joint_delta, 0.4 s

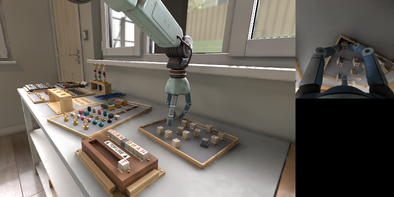R joints -2 59 47 0 59 99, 676 28 791, 9 1 -100, -12 -99 -2, 81, tips 0 -16 147, 14 9 147, -97 56 127. Torso joints 212. Base. Camera 183 -297 1003, 69 68 -25, 71 -71 2

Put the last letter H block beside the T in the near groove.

R500492502500506500485t500503498i497496498m500500499 B500500500
